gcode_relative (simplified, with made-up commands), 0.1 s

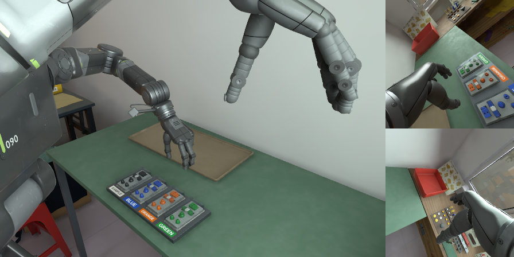R 581 -179 535, -1 -1 -100, 100 0 -1, 96, tips 15 -12 123, 21 106 124, 4 106 125, -13 107 122, -28 104 102. L 348 278 142, 0 0 -100, -80 60 0, 68, tips 15 -5 124, 23 -88 125, 6 -88 125, -10 -40 66, -21 -39 60. Base. Camera 529 -522 661, -14 88 -45, 99 14 -3

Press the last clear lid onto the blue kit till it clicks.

T2 G91 G1 X0.0 Y0.0 Z0.0 A0.0 B0.0 C0.0 S67.3
